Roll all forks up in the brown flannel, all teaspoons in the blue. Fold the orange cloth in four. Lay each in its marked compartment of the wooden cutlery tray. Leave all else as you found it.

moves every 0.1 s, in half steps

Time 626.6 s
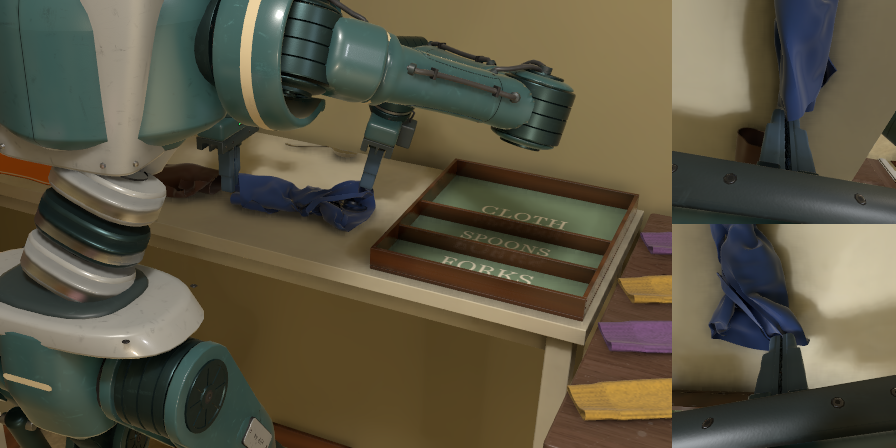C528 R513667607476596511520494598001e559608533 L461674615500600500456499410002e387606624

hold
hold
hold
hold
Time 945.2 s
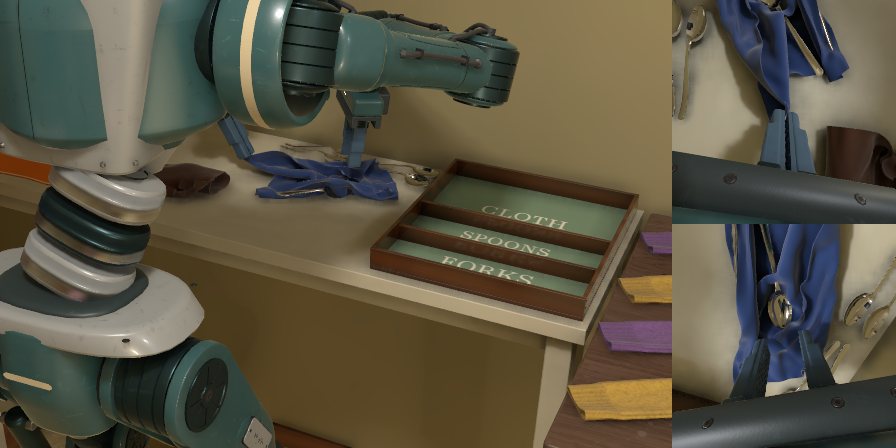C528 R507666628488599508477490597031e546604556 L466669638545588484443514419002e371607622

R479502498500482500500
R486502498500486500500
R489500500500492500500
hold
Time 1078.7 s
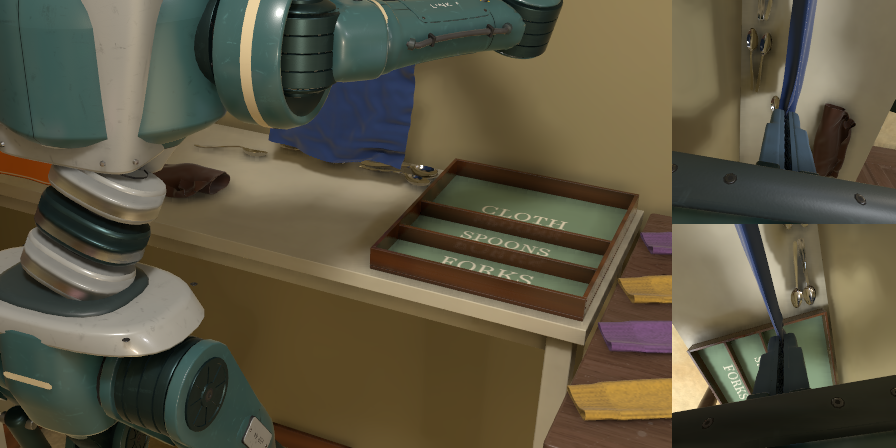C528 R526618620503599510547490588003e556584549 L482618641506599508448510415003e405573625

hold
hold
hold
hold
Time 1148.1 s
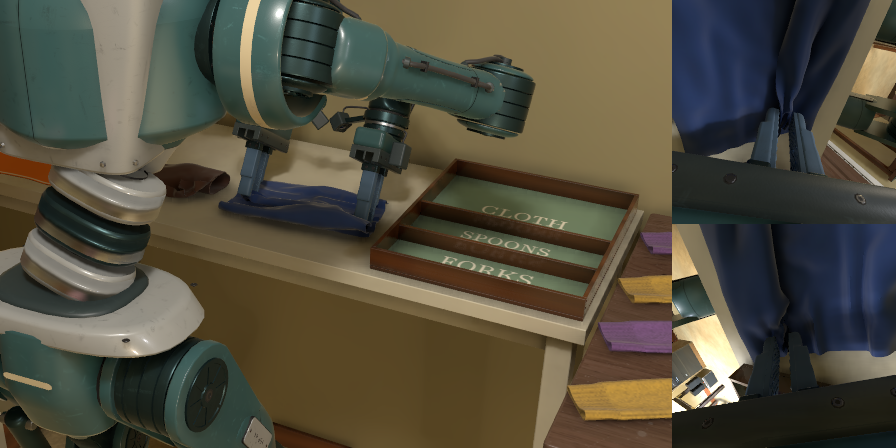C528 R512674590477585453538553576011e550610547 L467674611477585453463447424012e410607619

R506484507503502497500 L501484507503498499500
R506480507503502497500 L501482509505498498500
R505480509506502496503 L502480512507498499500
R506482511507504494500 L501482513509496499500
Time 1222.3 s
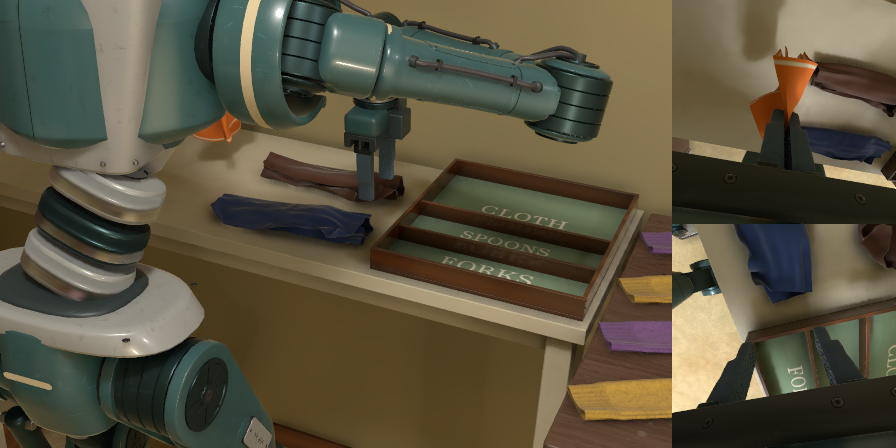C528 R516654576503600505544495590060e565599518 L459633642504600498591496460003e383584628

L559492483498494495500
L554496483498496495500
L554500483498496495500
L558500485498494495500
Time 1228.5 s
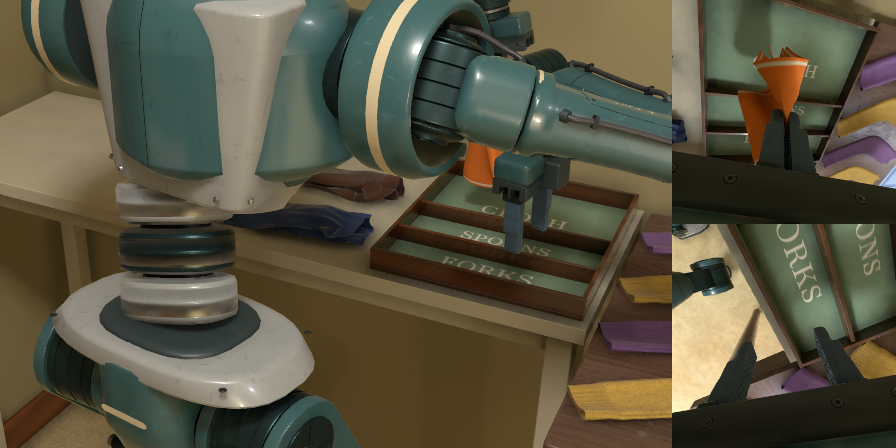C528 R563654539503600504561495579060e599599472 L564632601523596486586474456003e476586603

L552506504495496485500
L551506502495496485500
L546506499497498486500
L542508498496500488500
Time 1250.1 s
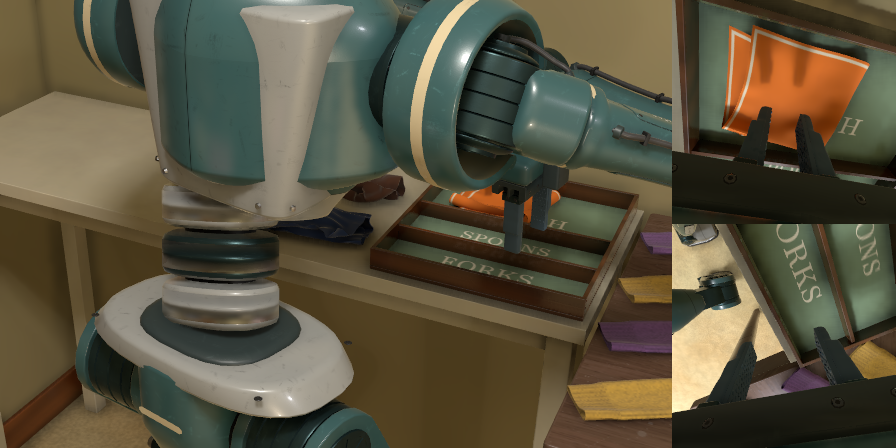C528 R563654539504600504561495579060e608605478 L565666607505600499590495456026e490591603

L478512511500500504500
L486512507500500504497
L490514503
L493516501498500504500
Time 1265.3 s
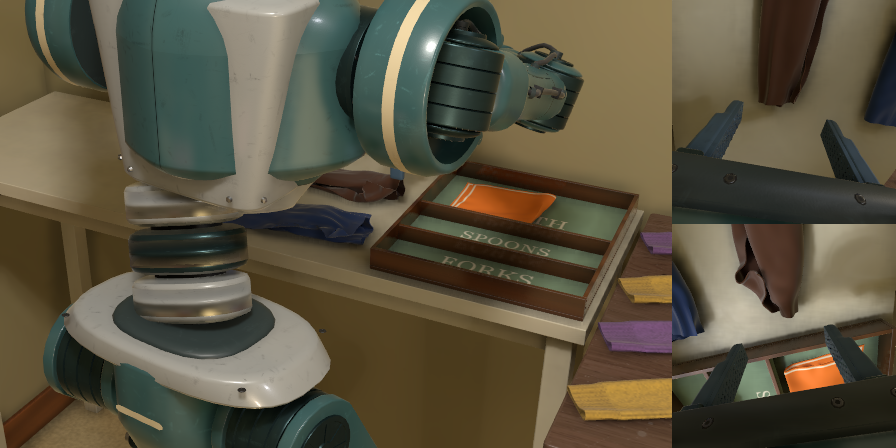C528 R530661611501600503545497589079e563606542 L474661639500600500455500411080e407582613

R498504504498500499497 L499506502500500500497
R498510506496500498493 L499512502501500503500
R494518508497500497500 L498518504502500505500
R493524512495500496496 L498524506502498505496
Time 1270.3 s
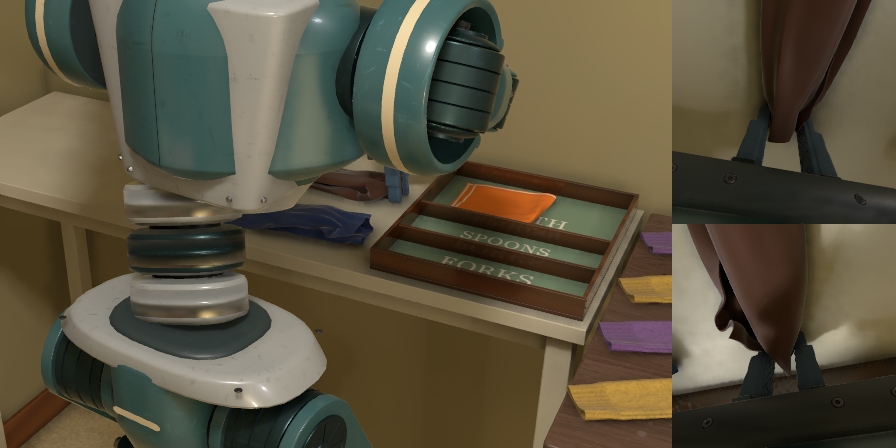C528 R527677616510599495544500590020e545609548 L474677641491599504456500410028e415589615

L500500500500500500497
hold
L500500500500500500497
R500500500500500500503
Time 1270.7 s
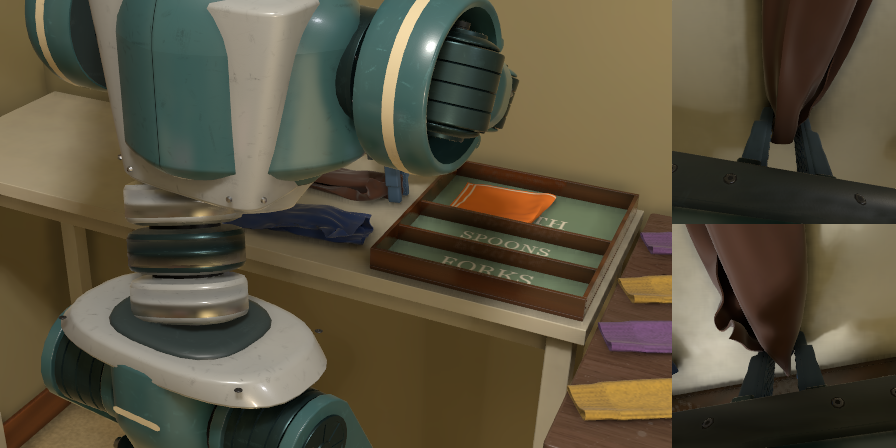C528 R527677616510599495544500590020e545609548 L474677641491599504456500410022e415589615

hold
hold
R500500500500500500497
hold
hold
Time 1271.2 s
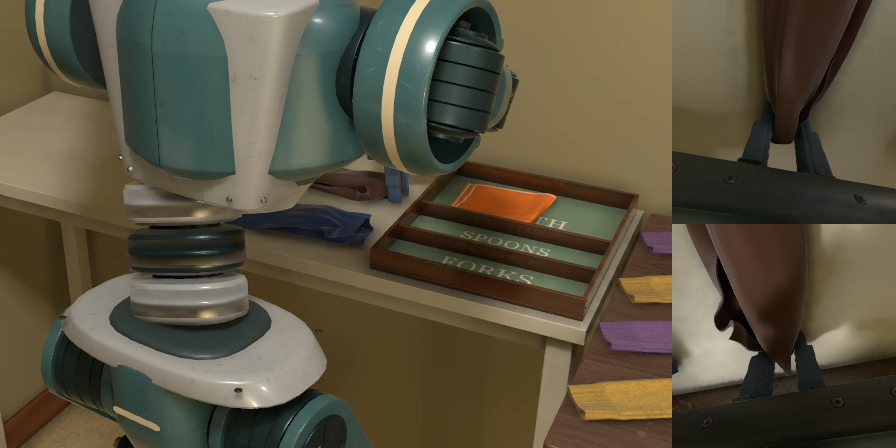C528 R527677616510599495544500590020e545609548 L474677641491599504456500410022e415589615

hold
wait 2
R500500500500500500497 L500500500500500500497
hold
R500500500500500500497 L500500500500500500497
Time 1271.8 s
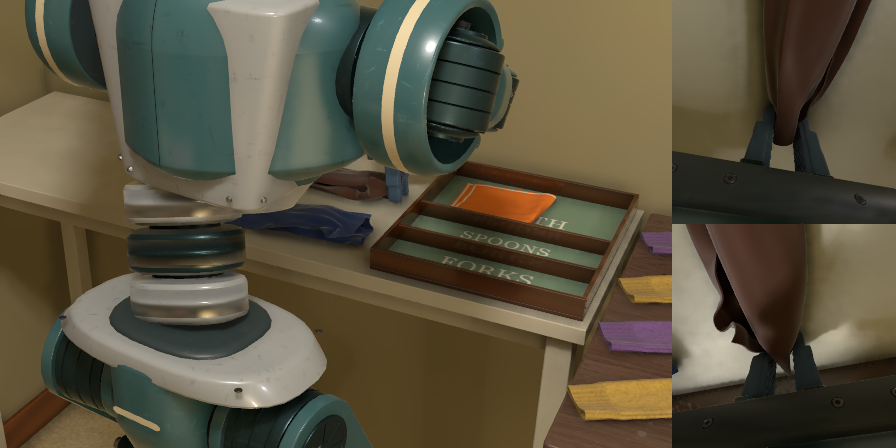C528 R527677616510599495544500590014e545609548 L474677641491599504456500410016e415589615

hold
R500500500500500500497 L500500500500500500497
hold
R500500500500500500497 L500500500500500500497
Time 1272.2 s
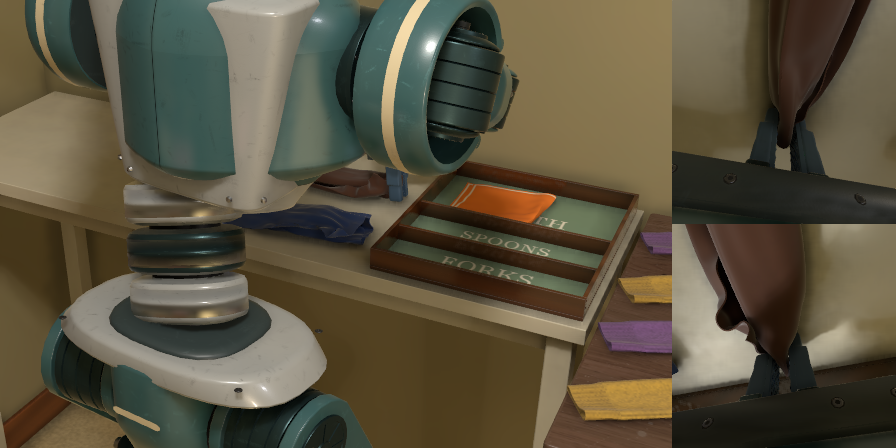C528 R527677616510599495544500590007e545609548 L474677641491599504456500410011e415589615

hold
R500500500500500500497 L500500500500500500497
hold
hold
hold
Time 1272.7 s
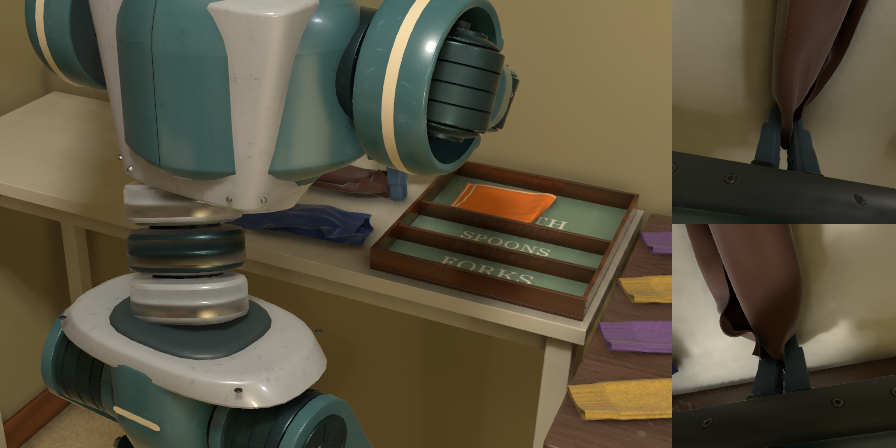C528 R527677616510599495544500590004e545609548 L474677641491599504456500410008e415589615

L500500500500500500497
R500500500500500500507 L500500500500500500507
L500502500500500500507
hold
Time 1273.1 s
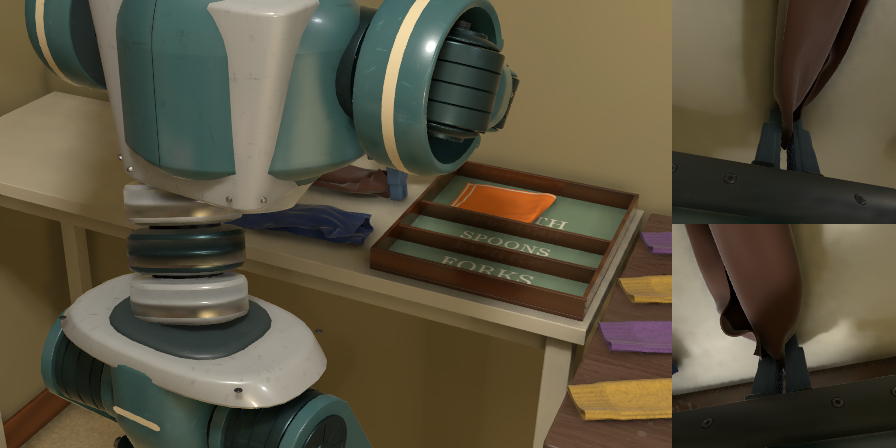C528 R527677616510599495544500590005e545609548 L474677641491600504456500410007e415589615

hold
L500500500
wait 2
R500500500500500500504 L500500500500500500504
R500498500
L500498500
R500496500 L500496500
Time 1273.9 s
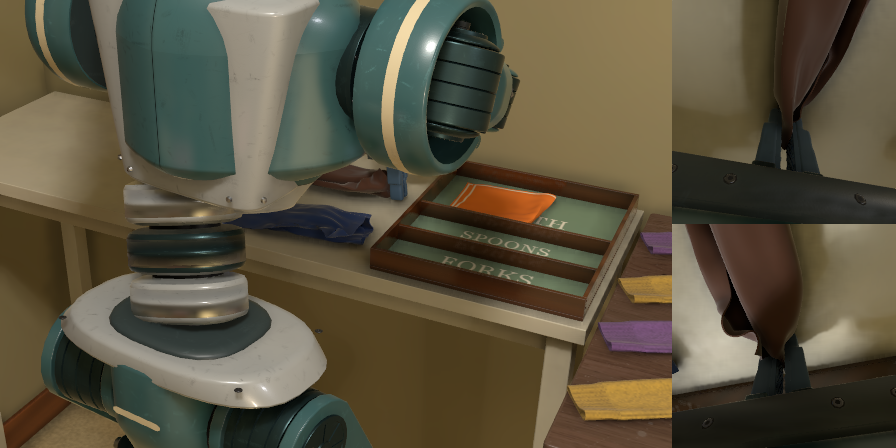C528 R527677616510599495544500590004e545609548 L474677641491599504456500410007e415589615

R500494500 L500494500
R499494497 L498494499
R499492497 L499492497
R499488497502500501500 L500490496
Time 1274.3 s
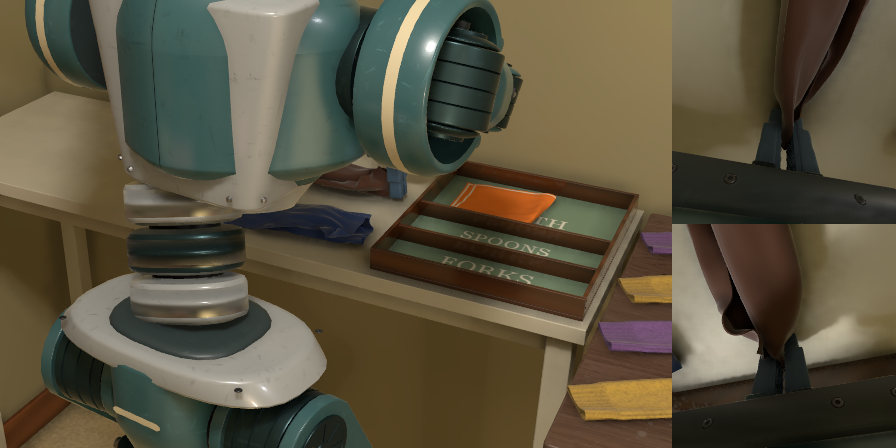C528 R527676615510599495544500590004e546608548 L473676641491599504456500410007e415589615

R500486496 L500486496503500499500
R500484496503500499500 L498484495e494486500
R498482495503500497500 L498482495503500499500
R499482493503500497500 L498482495505500498500
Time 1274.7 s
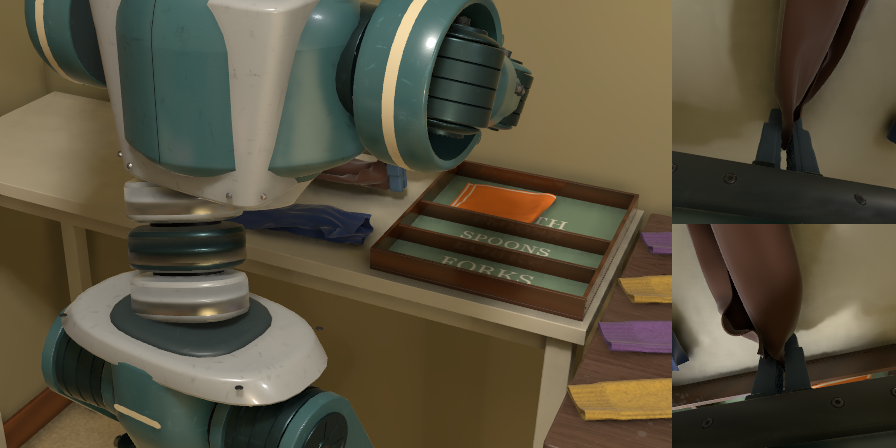C528 R526673614510599497544498590004e549607547 L473673640492599506456502410007e413586615

R499484493503500499500 L499484493
R498484495503500499500 L500484496503500499500
R499488497503500499500 L499488497
R499492497 L499492497
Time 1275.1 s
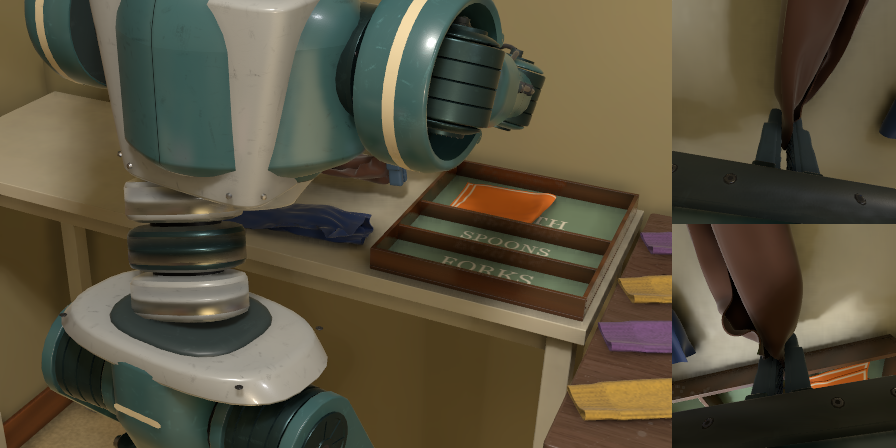C528 R526669613512599500544495590004e553607546 L473669639493599509456505410007e411585614

hold
hold
hold
R501496498 L501498498
R502494494 L502494494
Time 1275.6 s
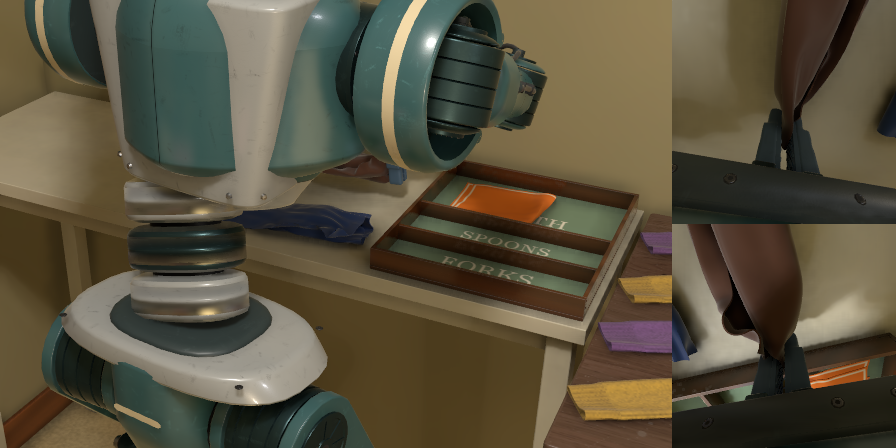C528 R526669613512599500544495590004e553607546 L473669638493599509456504410007e410585614

R504490491 L504490491
R505488487 L505488487
R507486483 L507486483
R510486480 L508484481
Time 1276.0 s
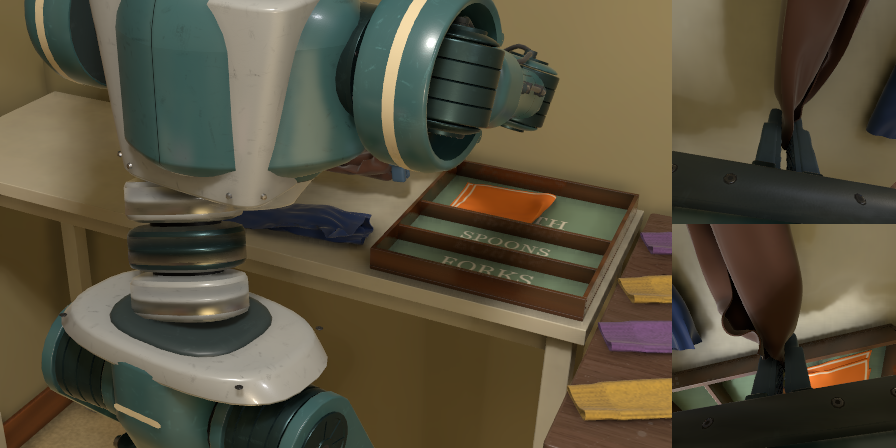C528 R527666610512599500544495590004e557607544 L474666636493599509456505410007e410584614

R511486479 L511486479
R511488479 L511488479
R512492477 L512492477
R512494475 L514494476
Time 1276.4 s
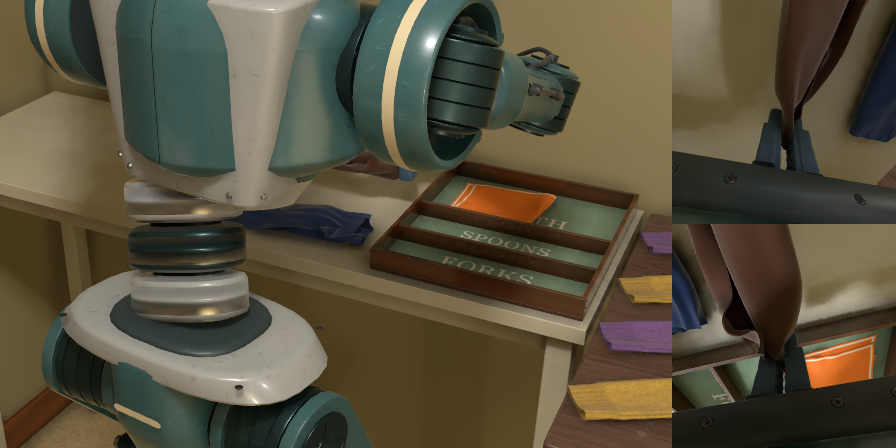C528 R529664606512599500544495590004e563607541 L476664632493599509456505410007e411583614

R518496473 L518496473
R522498468e536500480 L522498468
R528498464e544498473 L529498462e524496505
R532498459 L532498459e532492507
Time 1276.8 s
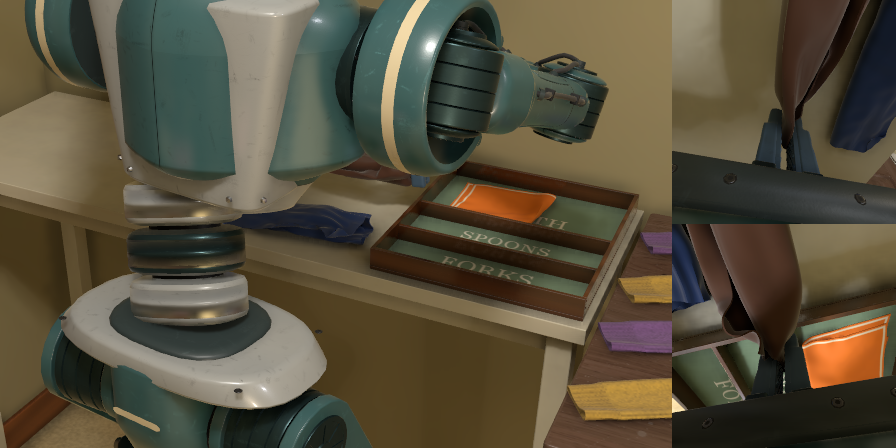C528 R535663598512599500544495590004e571607536 L481663624493599509456505410007e415583615

R536498454 L535498456
R539500453 L539498453
R541500452499500502500 L541498452
R545498449 L542500450
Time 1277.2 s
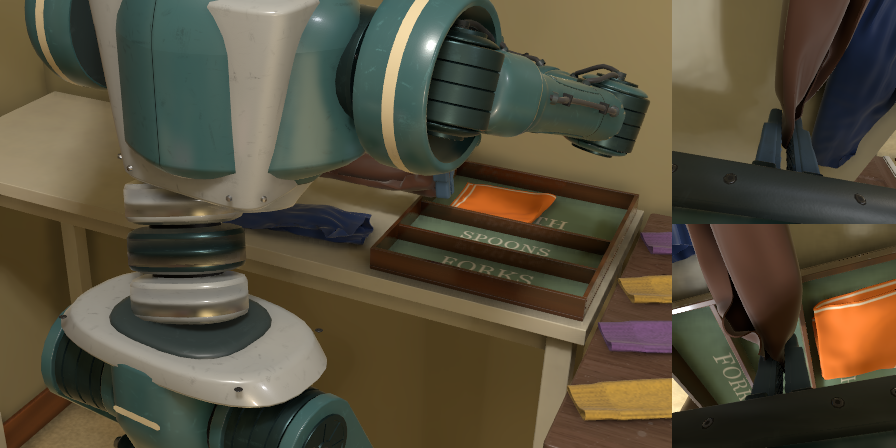C528 R543663588511599500544495590004e581608527 L490663614493599509456505410007e423583616

R545498449 L545500449
R544498451498500499500 L544498451
R542500450 L541498452e553502498
R539500451497500501500 L540500454498500499500e554500496
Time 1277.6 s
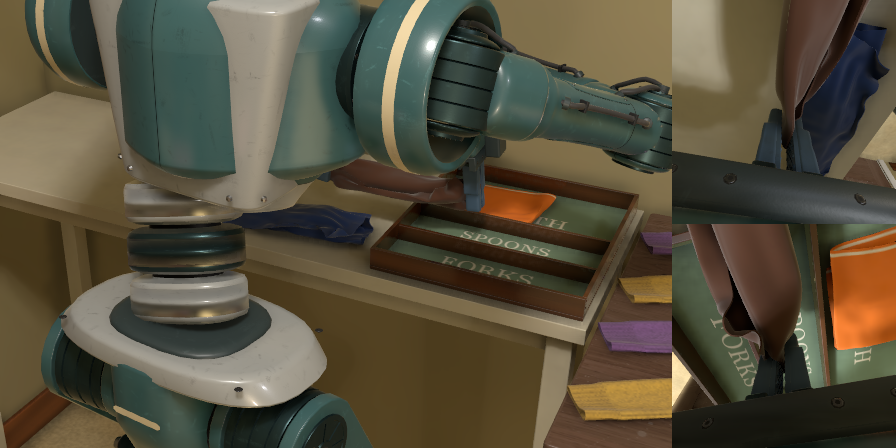C528 R553663577511599500544495590004e589607515 L500663603493599509456504410007e435585617

R538498455 L538498455
R536498459 L536498459
R530500463 L532500463
R530500465 L529500466499500502500
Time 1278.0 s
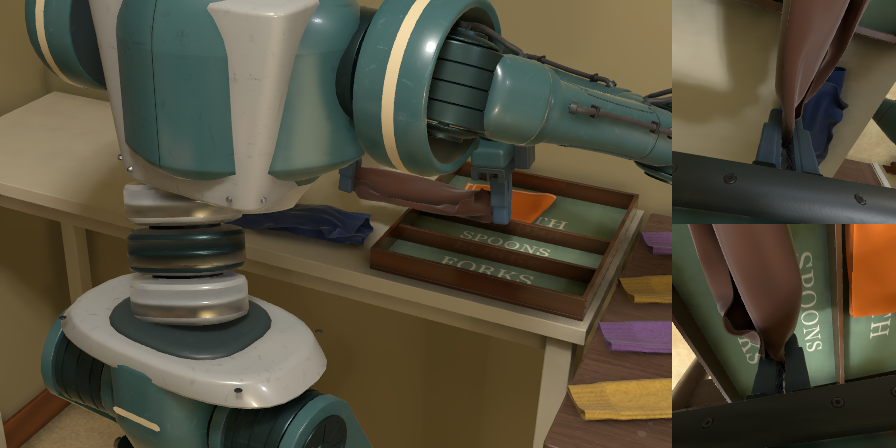C528 R561663568511599499544496590004e595606505 L508663594493599508456504410007e445586615

R530500465497500501500 L528502464
R528502464 L530502465
R530504465 L530502465498500499500
R530504463498500499500 L530502465
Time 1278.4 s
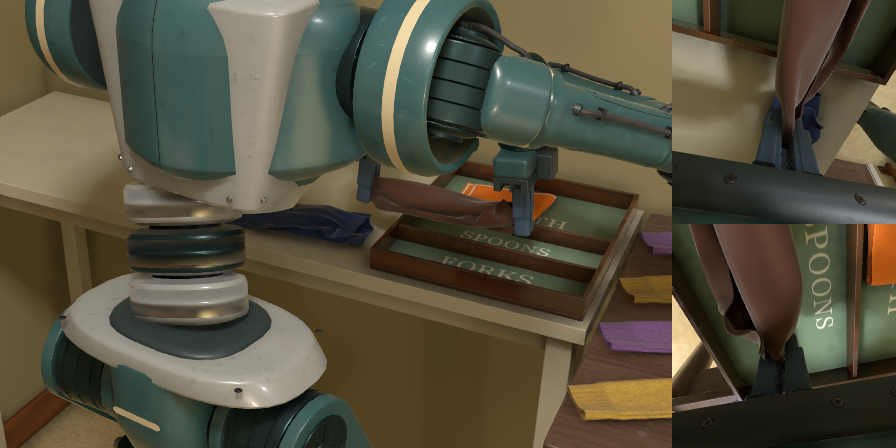C528 R567663560510599498544497590004e599605496 L514663586492599507456503410007e453588613

R530504465497500501500 L529504466
R527504466 L529506466497500501500
R526504468 L526506468e537500485
R526504469497500501500 L526504469e535500484
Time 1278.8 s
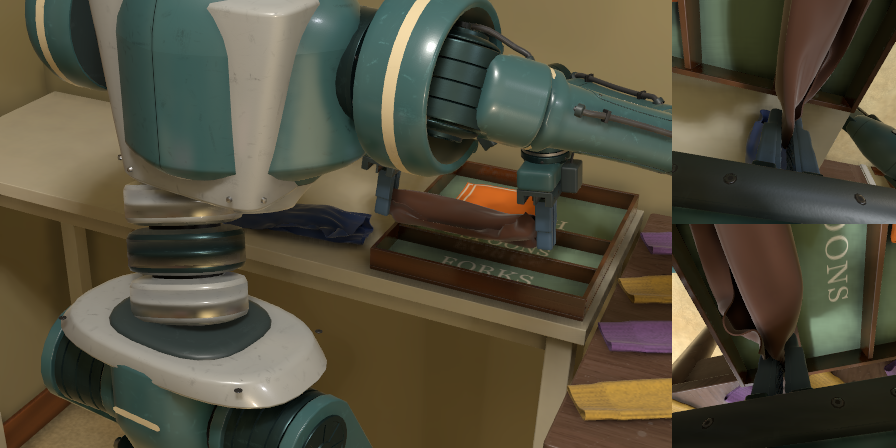C528 R574664552510599497544498590004e601603486 L521665578491599505456501410007e462589610

R523504470 L523502475
R521504474 L521504476
R517504479 L517504479
R513502484 L513504484497500501500
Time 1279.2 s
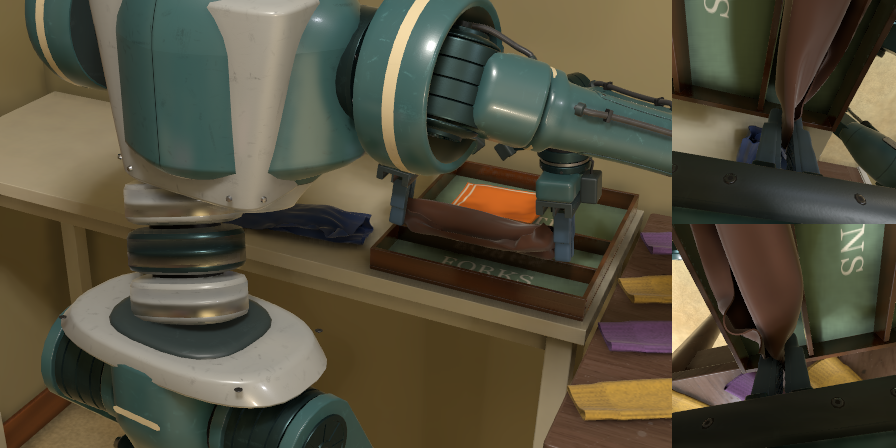C528 R578666547509599496544500590004e602601480 L525665573491599505456501410007e468590606

R509500489 L509502489
R505500493 L505500493
L503500497
R501500498
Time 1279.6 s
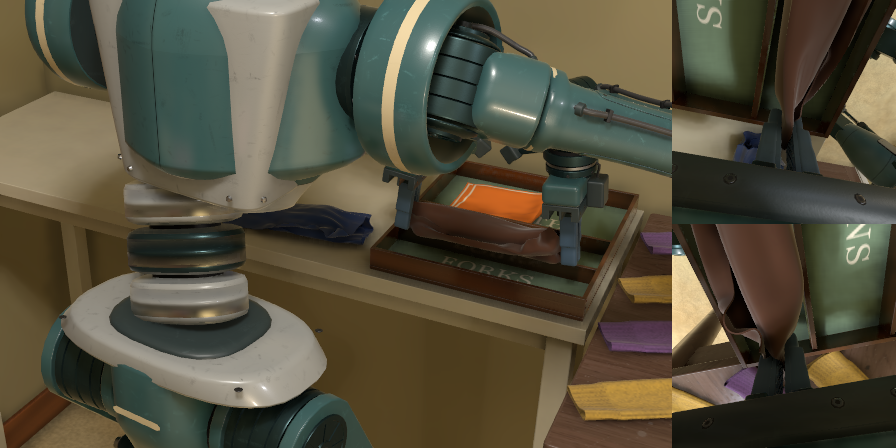C528 R580666545509599496544500590004e602601478 L527666571491599504456500410007e469591605

hold
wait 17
R501502498 L501500498
R502504496 L500502496
R502504494 L500506494
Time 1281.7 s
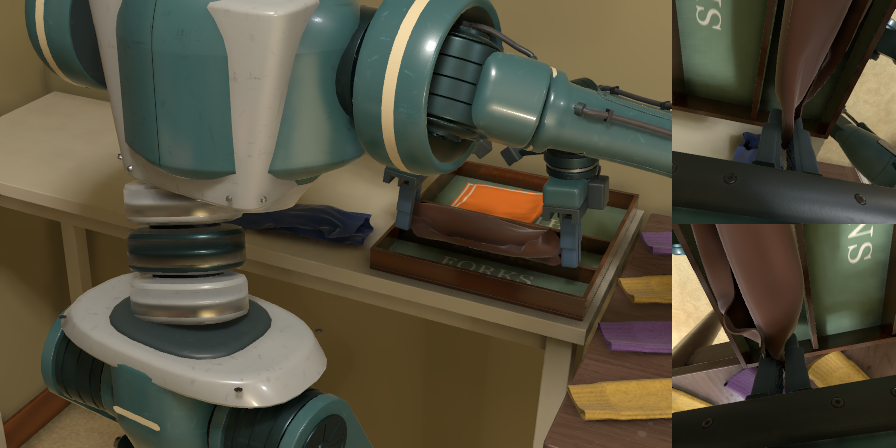C528 R580666545509599496544500590004e602601477 L527666571491599504456500410007e469592605

R502506494 L503508493
R501508492 L502508494
R500508494 L500508496
R500508496 L500510496
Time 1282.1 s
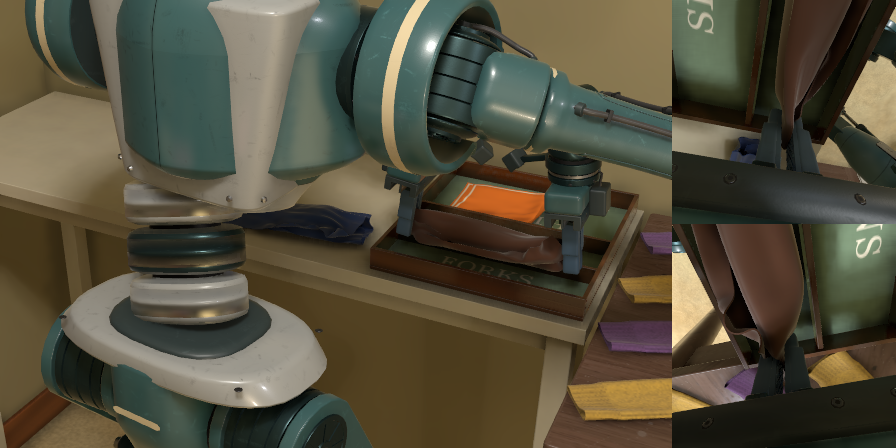C528 R580668543510599496544500590004e602601476 L527668569491599504456500410007e470593604

R499510497 L499510497
R498510499 L499510497502500501500
R498510499 L498510499503500499500
R501512498503500499500 L498512499
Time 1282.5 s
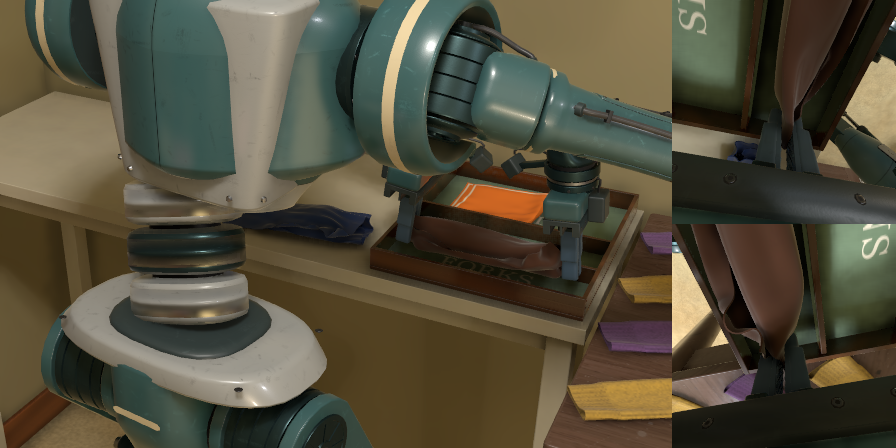C528 R580670543510599496544500590004e601602476 L527670569491599505456500410007e471594604

R500512500 L500512500503500499500
R498510499503500499500 L501510498503500499500
R499508497 L499508497
R499506497503500499500 L499508497503502499500
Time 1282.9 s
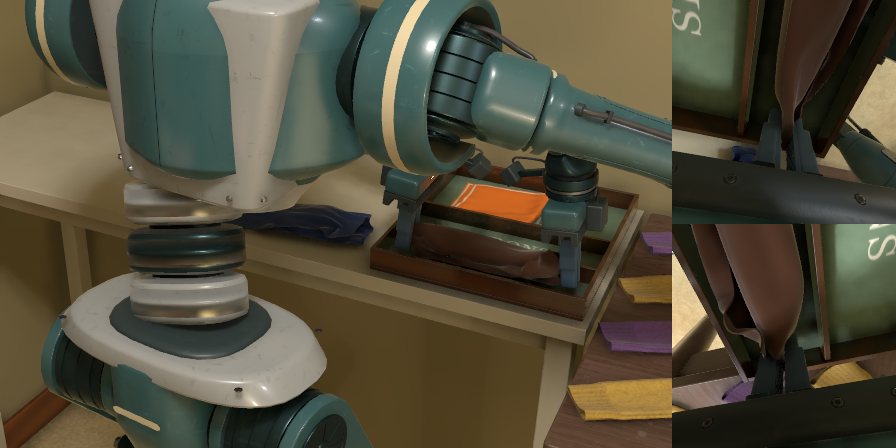C528 R580673542510599497544498590004e601603475 L527673569492599506456502410007e471595603

R500506500503500499500 L499506497
R499506497503500499500 L499506497503500497500
R499504497503500499500 L499506497
R499504497505500498500 L497504497503500497500
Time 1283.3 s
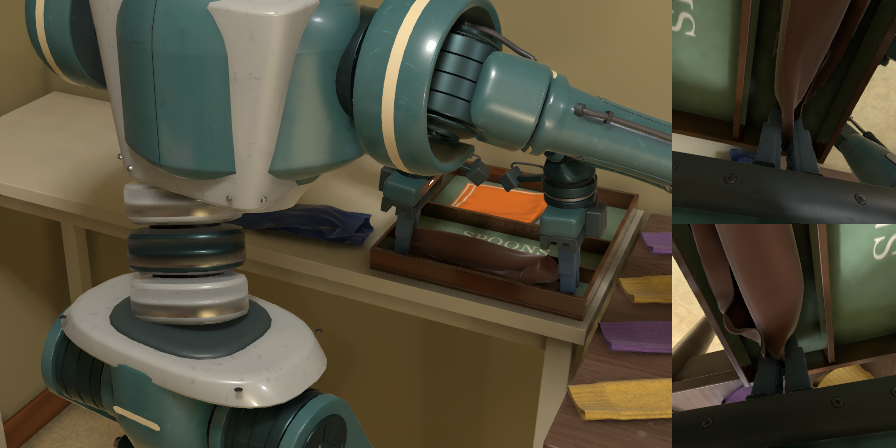C528 R580674542511599499544496590004e601603474 L527674568493599509456505410007e471596603

R497504497 L497502497505500498500
R498502495503500499500 L497502497
R499502497503500499500 L497502497503500499500
R499502497503500499500 L497502497503500499500
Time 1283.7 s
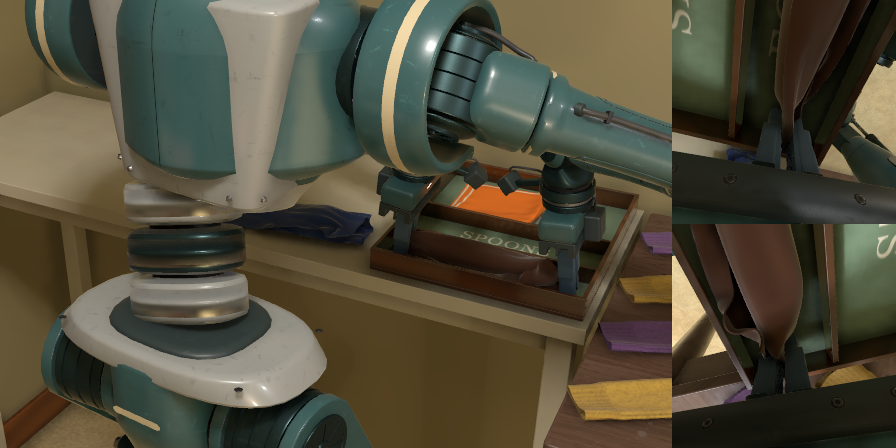C528 R579675541512599502544493589004e601603473 L526675567494599511456508411007e472596603

R499502497503500499500 L499502497
hold
hold
R500498500
hold
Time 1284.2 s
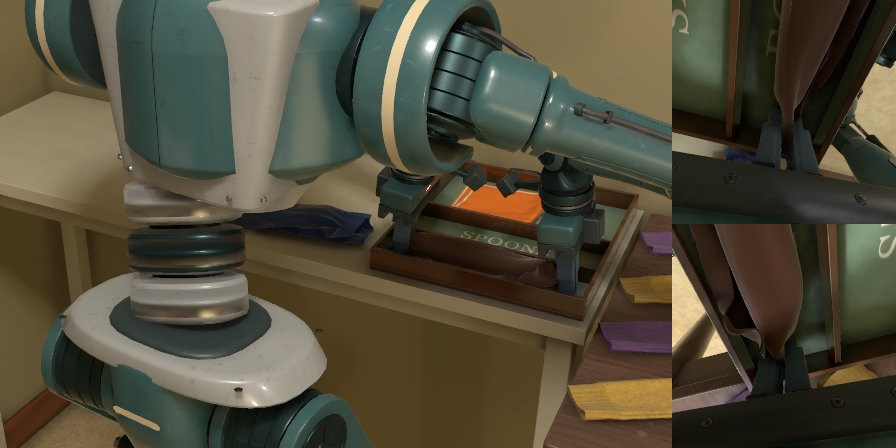C528 R579675541513599503544491589004e601603472 L526675567494599512456508411007e472596603

R500500500500500500510 L500500500500500500510
R500500500500500500504
R500500500500500500507
R503500499 L497500501500500500497
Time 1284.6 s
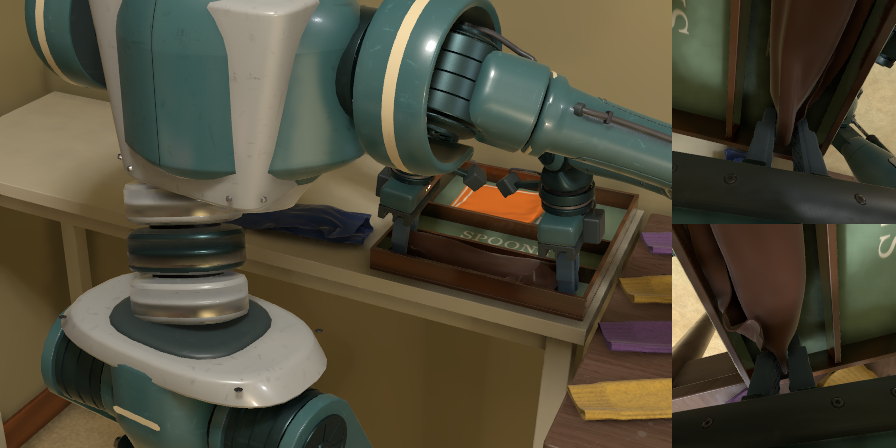C528 R579675541513599503544491589014e601603472 L526675567494599512456508411017e472596603

R503500499500500500512 L497500501500500500505
R503500499 L497500501
R503500499 L497500501500500500507
R503498499 L497498503
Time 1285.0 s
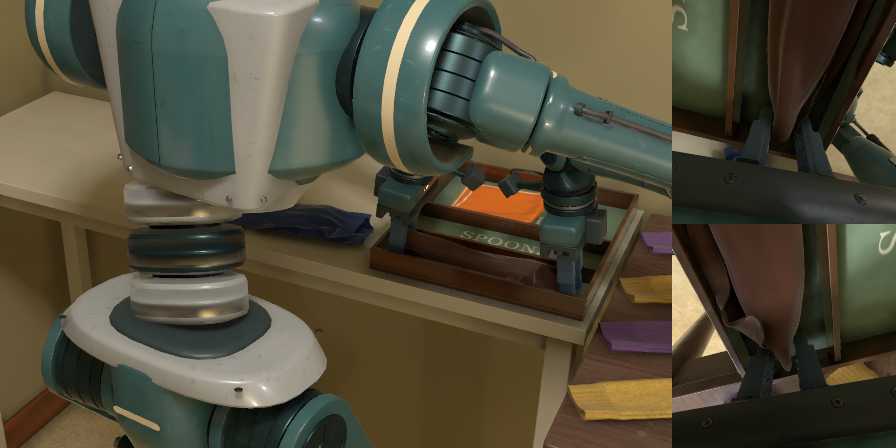C528 R580675541513599503544491589021e601603471 L525675567494599512456508411023e472596603

R503496499499500502504 L497496503
R503492499 L497492501498500499500
R504488500497500503500 L499490502496500500505
R503486499 L499488502496500500500
